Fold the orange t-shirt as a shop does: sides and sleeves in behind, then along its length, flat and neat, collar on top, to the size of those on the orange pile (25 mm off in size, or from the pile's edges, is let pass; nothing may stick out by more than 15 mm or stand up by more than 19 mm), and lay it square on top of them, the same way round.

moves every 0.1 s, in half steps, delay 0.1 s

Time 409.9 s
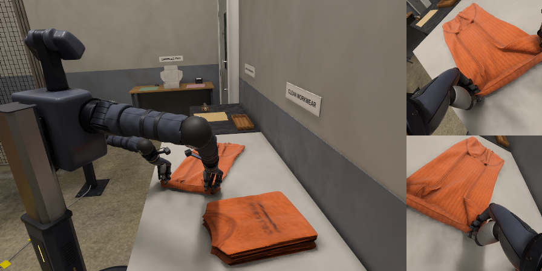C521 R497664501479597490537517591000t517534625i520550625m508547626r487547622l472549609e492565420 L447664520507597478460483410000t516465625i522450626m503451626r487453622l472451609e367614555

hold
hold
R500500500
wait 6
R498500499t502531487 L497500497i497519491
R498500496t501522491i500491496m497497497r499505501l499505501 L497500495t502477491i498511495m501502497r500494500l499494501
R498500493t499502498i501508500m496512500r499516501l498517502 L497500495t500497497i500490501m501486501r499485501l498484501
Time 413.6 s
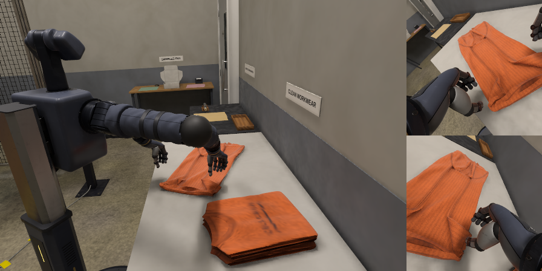C521 R504648513488599498544507589041t515519625i521575626m504574626r488575622l473577609e492564420 L441642528512598487459493409040t515481624i521426625m504425626r487425622l473423610e366608564

hold
hold
R487500497502498501500t500506500i500495500m500495500r500496500l500497500 L507506504501500496500t500496500i500504500m500505500r500504500l500502500
R475502495506496502500t500514500i500487500m500488500r500488500l500489500 L516514509501500493500t500488500i500512500m500513500r500512500l500510500
R470504495507496504500t500514500i500487500m500487500r500488500l500489500 L521518512501500490500i500512500r500512500
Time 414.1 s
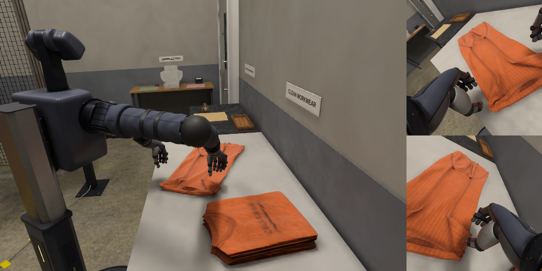C521 R503648513487599499544507590039t515520625i521574626m504573626r488574622l473577609e491564420 L442642528513598488459494409039t515480624i521426625m504426626r487426622l473424610e366608564

R467506496507496504500t500512500i500488500m500488500r500488500l500489500 L522520514499500489500t500489500i500513500m500512500r500513500l500510500
R464510496507496504500t501508498i500495499m500497499r500492500l500492500 L522524514499498489500i500506500r500506500
R464512496507496504500t500502499i500496499m500497499r500497500l500497500 L522526511502498488500t500497500i500504500r500504500l500506500
R467516496506496502500t501507497i500494498m500497499r500498500l500497500 L521528510501500490500t500497500l500505500
R473520495505496504500t501515495i500491497m500494498 L519530508501500493500t500498499i500503499m500502499
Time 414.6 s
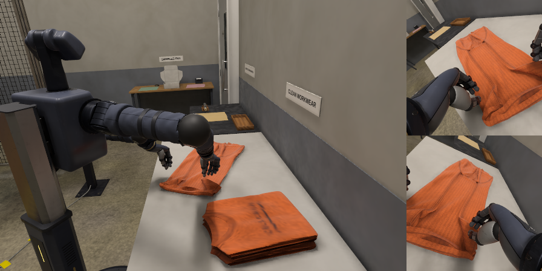C521 R494650512484599505540502592007t515537624i521558625m504560625r488559622l472561609e490563417 L449649531523597488459498409010t515467624i521441626m504442626r487441622l473437610e364611563

R477522499t500499500i501500500m500501500 L516530506501500496500t501492497i500505498m500503498e498504496
R482524500t500505499i500498500m500499500 L512530502500500497500t500499500i500501500m500500499e500504494
R484528500t500493502i500503501m500502501 L510530501500500497500i500498501
R489532501t500502500i499499500m500499500 L508530499m500498501e494520485
R493534502t499494502i500503501m500501501 L506528500i500499500e493524481
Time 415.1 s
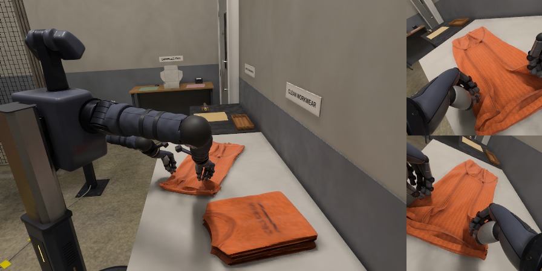C521 R488657511482598507538501592000t516542622i521555625m504557625r488558622l472560609e491565419 L453657533527596488459500409004t515463624i521444625m504443624r487442622l473440610e363613561

R493536502 L503526497e493522481
R496534502 L503522497e496514486
R497526503 L501518496
R498516496t500499500 L496512492499500502500
R496506492 L494504485
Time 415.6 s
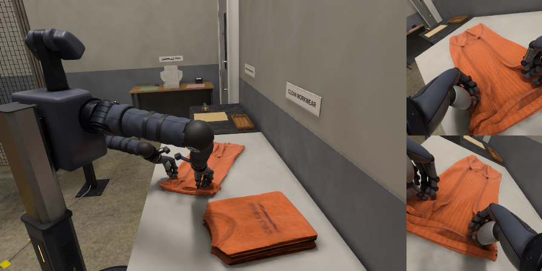C521 R487665512482598507538501592006t515537624i521557625m504558625r488558622l472560609e493569423 L455663532527596488459500409006t515464624i521443625m504442625r487442622l473440610e362617557

R496500489497500500500 L492500478496500502500
R496498486 L491502477496500502500
R496500483497500500500 L489502475496500502500
R493500481496500502500 L489502473493500502500
R492500478496500502500 L488502471493500502500
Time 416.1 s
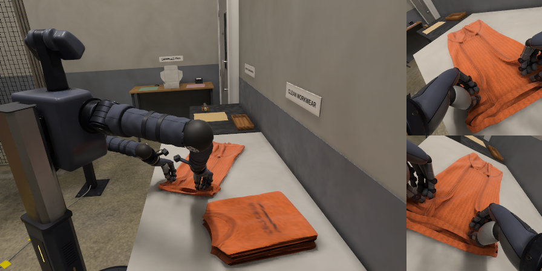C521 R486667508482598505538502592007t515536624i521557625m504558625r488558622l472560609e492568422 L452665526525596485459496409006t515464624i521443625m504442625r487442622l473440610e362619555

R492500478496500502500 L486500470495500503500
R491500477496500502500 L487500468493500505500e504504493
R491500474496500502500 L487500468492500504500e504504493
R490498471495500503500 L485498469492500504500
R489498470 L486496467492500504500
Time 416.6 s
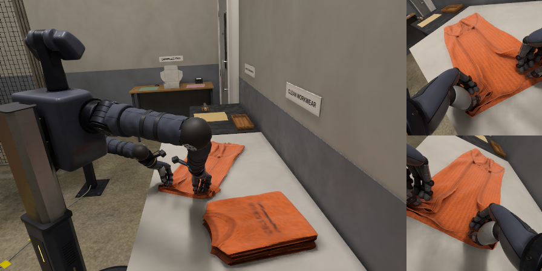C521 R484667503481598502538506592007t515536624i521557625m504558625r488558622l472560609e491565419 L449665518523595479459490409006t515464624i521443625m504442625r487442622l473440610e362621552

R489498470496500502500 L487498468493500502500
R489498470496500502500 L485498469495500503500
R490498471496500502500 L485500471493500505500
R489498473496498502500 L488500474492500504500
R489500475 L489500475493500502500
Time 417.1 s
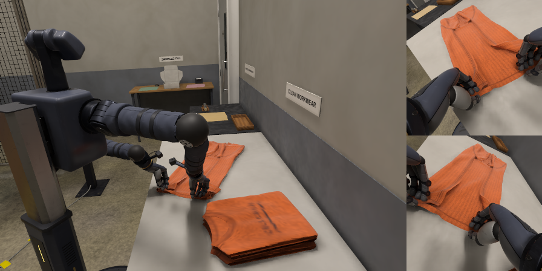C521 R481666493478598497538511592007t515536624i521557625m504558625r488558622l472560609e489561415 L445665509519594472460482410006t515464624i521443625m504442625r487442622l473440610e362624548

R491500477497500500500 L488500477496500502500e502502494
R492500478496500502500 L490500481496500502500
R494496482 L493498486496500502500
R496482492500500500500 L495488493
R503468500503500500500e487480481 L496474505
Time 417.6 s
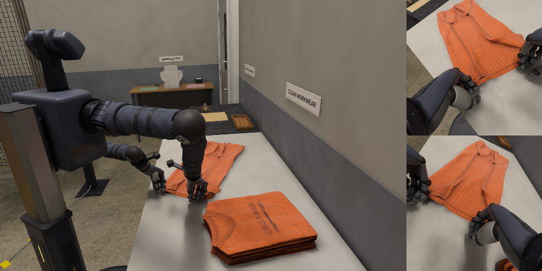C521 R479666487477597494537514592007t515536624i521557625m504558625r488558622l472560609e487558413 L442664503518593468460477411006t515464624i521443625m504442625r487442622l473440610e361625546

R509458502504500498500 L498464512
R513452506 L497460516
R516456509503500500500 L496460520e508478528
R520462514504500498500 L495460525502500501500e510474532
R527466520504500495500 L494460529503502503500
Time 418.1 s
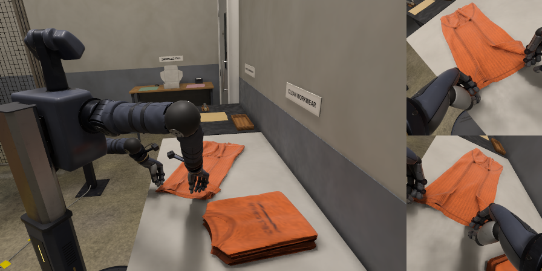C521 R481655488478598497537511592007t515536624i521557625m504558625r488558622l472560609e484550409 L441655506518593467461476411006t515464624i521443625m504442625r487442622l473440610e363622550

R532468527504500495500 L493460533507502504500
R538472532502500494500 L493462536510502503500e513466532
R540476536501500493500 L493466536512502505500e518452541
R542480540501500493500 L493470539513502506500e516448540
R540486542502500491500 L493474539513502506500e511458530
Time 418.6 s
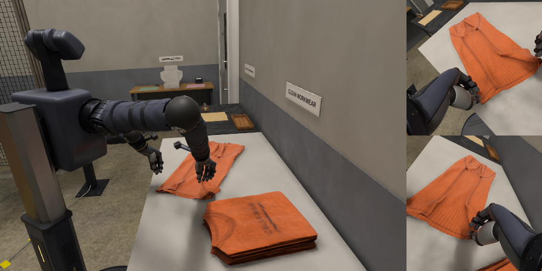C521 R491647496483599500538507592007t515536624i521557625m504558625r488558622l472560609e485549410 L439644515514596474460482410006t515464624i521443625m504442625r487442622l473440610e365613559

R539492538501500493500 L494480535513502506500e505472522
R531494531500500494500 L494484529510500503500e506472521
R517498517501500496500 L496490517506500502500e506476515
R505500507
hold
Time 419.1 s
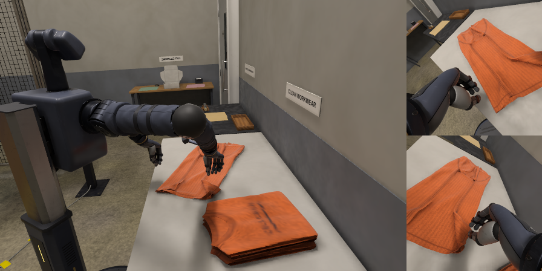C521 R500644505489599500538504592007t515536624i521557626m504558625r488558622l472560609e488555414 L438639524510598484459489409006t515464624i521443625m504442625r487442622l473440610e367604566

hold
R505502522501500498500
R509504545501500496500
R511510552501500493500
R510514547
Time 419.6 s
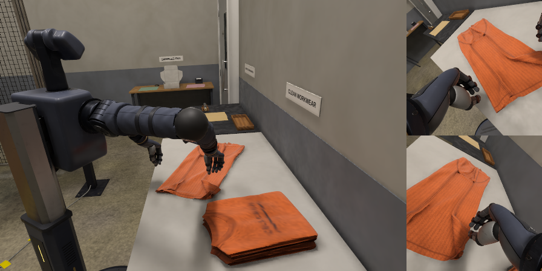C521 R501645510491600501538503592007t515536624i521557626m504558625r488558622l472560609e490559416 L438639524510598484459489409006t515464624i521443625m504442625r487442622l473440610e367604566

R506516542501500496500
R505516538502500494500
R503520534500500494500
R500524531500500494500
R500530528500500494500
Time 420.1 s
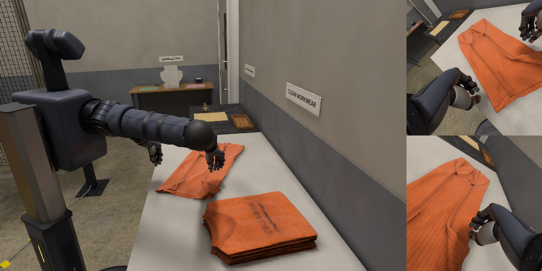C521 R503649520495600502538500593007t515536624i521557626m504558625r488558622l472560609e493570424 L438639524510598484459489409006t515464624i521443625m504442625r487442622l473440610e367604566

R498534524498500496500
R496540520498500496500
R494544516498500496500
R492542504
R491534489
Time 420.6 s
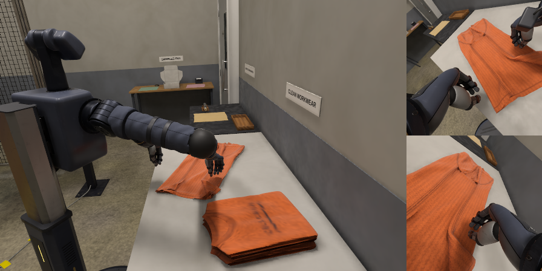C521 R503660528499600500538500593007t515536624i521557626m504558625r488558622l472560609e494579431 L438639524510598484459489409006t515464624i521443625m504442625r487442622l473440610e367604566

R485518474
R481504463
R481496458 L498500499
R480494459
R477490462497500500500
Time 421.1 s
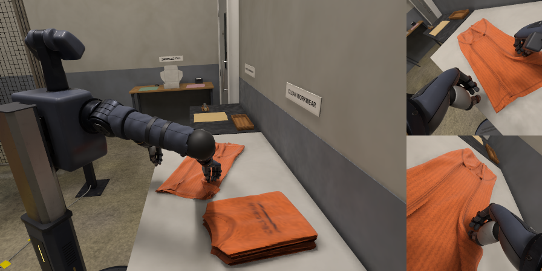C521 R499665522500600500538500593007t515536624i521557626m504558625r488558622l472560609e493577427 L438639524510598484459489409006t515464624i521443625m504442625r487442622l473440610e367604566

R477486465496500502500
R476486467495500503500
R473488467492500504500
R473492464
R473496464496500502500
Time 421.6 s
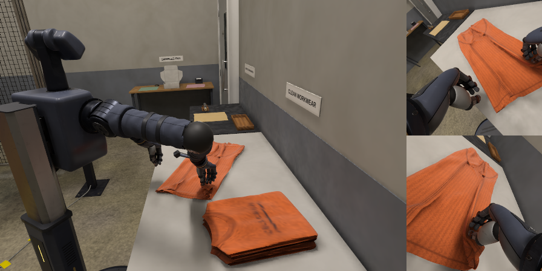C521 R493662511499600497538503593007t515536624i521558626m504558625r488558622l472560609e492569422 L438640524510598484459489409006t515464624i521443625m504442625r487442622l473440610e367604566

R473500464496498502500
R473500464496500502500
R473500464497500503500
R473502464497500503500
R474506465
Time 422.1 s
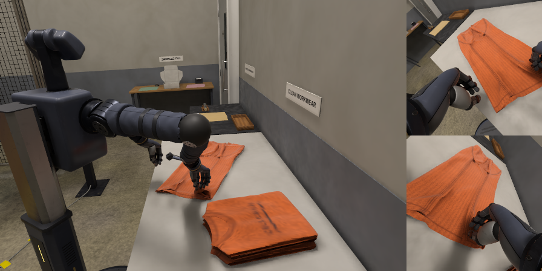C521 R485661500497600493538508592007t515536624i521558626m504558625r488558622l472560609e491562418 L438640524510598484459489409006t515464624i521443625m504442625r487442622l473440610e367604566

R479508469499500502500
R480508470499500504500e493494486
R484508476e487506476 Le499500502
R489504483500500503500e485510474 Le501500498
R488504480e485510474
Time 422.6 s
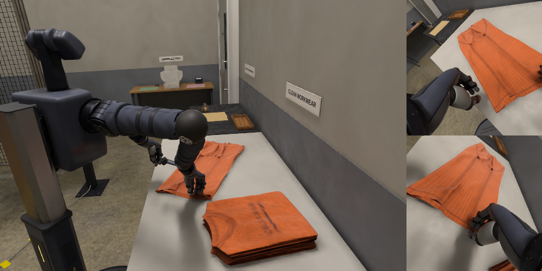C521 R479663492495600492538510592007t515536624i521558626m504558625r488558622l472560609e489559414 L438640524510598484459489409006t515464624i521443625m504442625r487442622l473440610e367604566

R494492482502500504500e482498472
R503476487503500505500
R511460491
R514454493503500503500
R515458497503500503500
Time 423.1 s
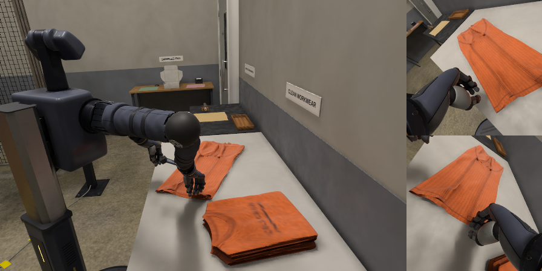C521 R479658488491599493537509592007t515536624i521558626m504558625r488558622l472560609e483557407 L438640524510598484459489409006t515464624i521443625m504442625r487442622l473440610e367604566

R517464504504500501500
R519468508
R521470512503500500500
R523472517504500501500
R524472521504500501500
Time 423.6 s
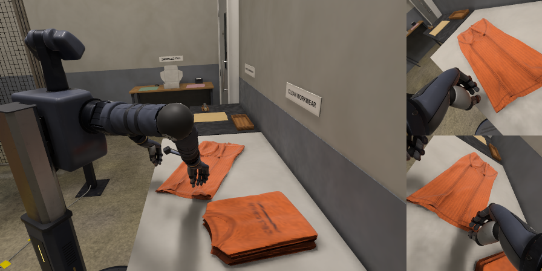C521 R484648489491599497537507593007t515536624i521558626m504558625r488558622l472560609e480551404 L438640524510598484459489409006t515464624i521443625m504442625r487442622l473440610e367604566

R525474526504500498500
R527476530504502498500
R530478536504502498500
R532480540504500498500
R533484544504500498500
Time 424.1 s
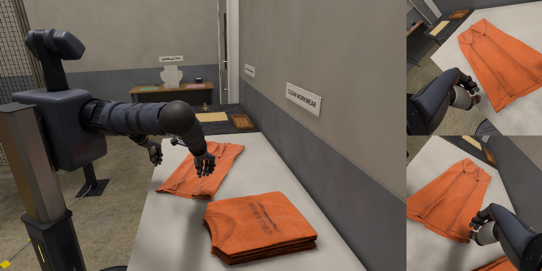C521 R491641497491600501538503593007t515536624i521558626m504558625r488558622l472560609e482551406 L438640524510598484459489409006t515464624i521443625m504442625r487442622l473440610e367604566

R533486544504500498500
R522490529
hold
hold
R497500500
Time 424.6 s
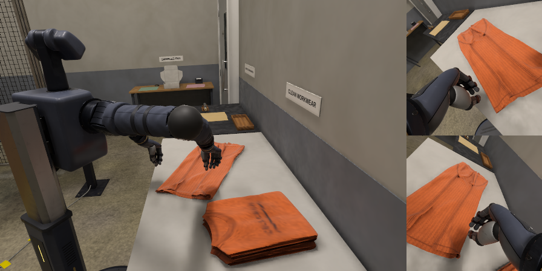C521 R498638506492600503538500593007t515536624i521558626m504558625r488558622l472560609e485555410 L438640524510598484459489409006t515464624i521443625m504442625r487442622l473440610e367604566

hold
hold
R500500500 B502500507
B505500520
B508500536
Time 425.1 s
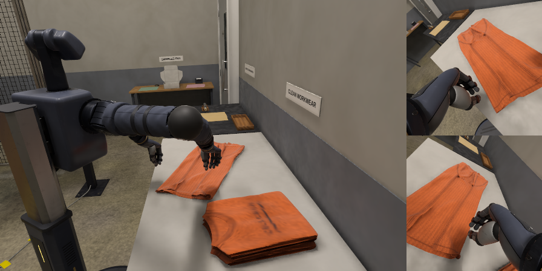C521 R498638506492600503538500593007t515536624i521558626m504558625r488558622l472560609e486555411 L438640524510598484459489409006t515464624i521443625m504442625r487442622l473440610e367604566

R499500507 B511501550
L498500506 B514501561
B516501566
B517501568
R497500500500498500500 B516501567
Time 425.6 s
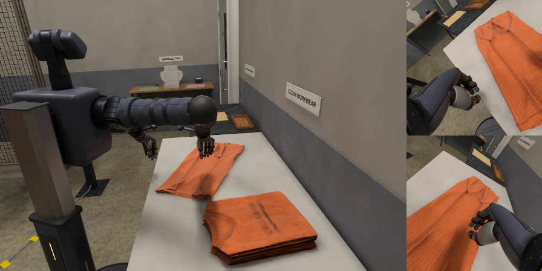C521 R490638539491600502518500598007t515536624i521558626m504558625r488558622l472560609e498555443 L428640545513598486479489403006t515464624i521443625m504442625r487442622l473440610e350604571

B514501561
B512501552
R501498496 B510500540
B506500525
B503500510
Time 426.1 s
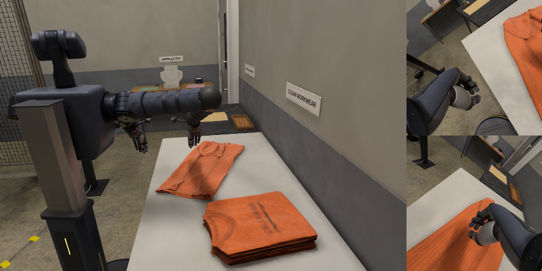C521 R475638573491600499496500600007t515536624i521558626m504558625r488558622l472560609e503555480 L413640565516598489500489401006t515464624i521443625m504442625r487442622l473440610e331604574

R502498494500502500500 L504500495 B504500495
L503500497 B511500482
B519500470
R502504504 L500502506 B526499459
L502502507500500500500 B533499449
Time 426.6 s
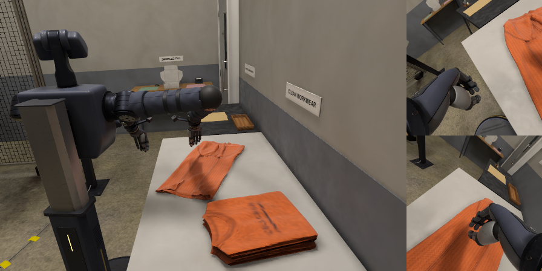C521 R478638573491600500499500600007t515536624i521558626m504558625r488558622l472560609e503555481 L416639567515598489497490401006t515464624i521443625m504442625r487442622l473440610e335604580

R503502500 L503500500 B538498441
B542497434
B546497429
B549497427
R502500501 B550497425
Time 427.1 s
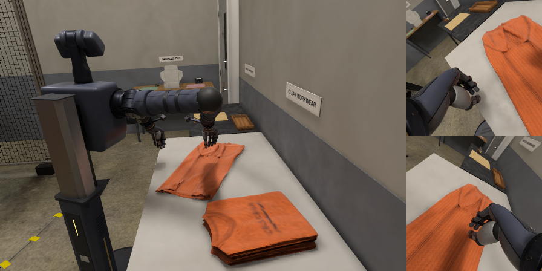C521 R500638566492600502523500597007t515536624i521558626m504558625r488558622l472560609e503554470 L438639574513598486474490404006t515464624i521443625m504442625r487442622l473440610e362604605

B550497425
L501500498 B548497427
B545497431
B541497437
B536498446
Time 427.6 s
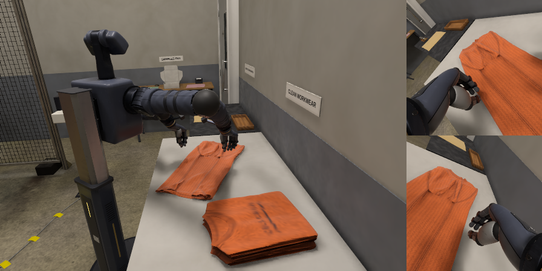C521 R524638551492600504549500587007t515536624i521558626m504558625r488558622l472560609e499554458 L467640577508598483448489415006t515464624i521443625m504442625r487442622l473440610e402604627

R497500500 B529498456
B523499466
R497498500 L496498499 B516499477
B508499489
hold
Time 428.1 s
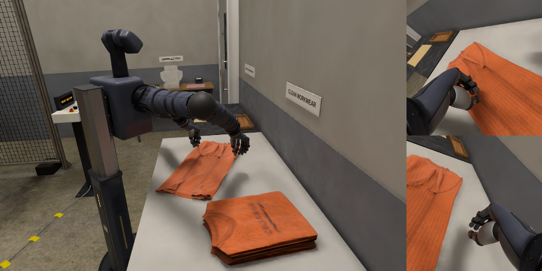C521 R535638540493600505563500578007t515536624i521558626m504558625r488558622l472560609e496554452 L483640574505598482435489425006t515464624i521443625m504442625r487442622l473440610e427604634

hold
R497498500 L497498500
hold
hold
hold
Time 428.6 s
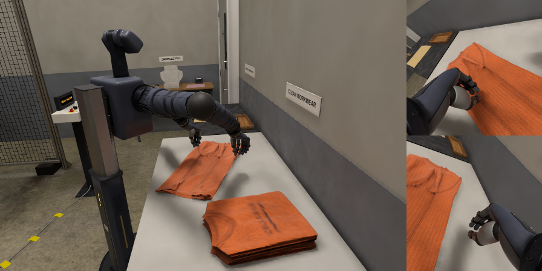C521 R535638539493600505563500578007t515536624i521558626m504558625r488558622l472560609e496555452 L483639574505598482435490425006t515464624i521443625m504442625r487442622l473440610e428604635

hold
R499500502t500499500i500501500m500501500r500501500l500501500 L499500502t500501500i500498500m500499500r500499500l500498500
R503500515t500490500i500509500m500509500r500508500l500510500 L501500511500506500500t500507500i500493500m500493500r500493500l500494500
R507502529t500482501i500514500m500513500r500514500l499516500 L506500521502512501500
R509504539t500480500i500519500m500517500r500518500l500518500 L508500531503514500500t500505500l500495500
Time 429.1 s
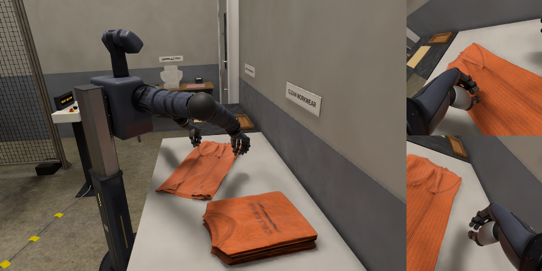C521 R536638541493600505563500578011t515534624i521560625m504560625r488560622l472562610e497556452 L483639575505598482433490426010t515466624i521441625m504441625r487440622l473438610e427604636

R511506546i500514500m500513500l501513500 L508500533503516500500
R511504549m500509500r500509500 L509500536503518500500
R511504552 L512500539503520500500
R513506556i500501500 L512500542503520500500
R515506560 L512500544503522500500
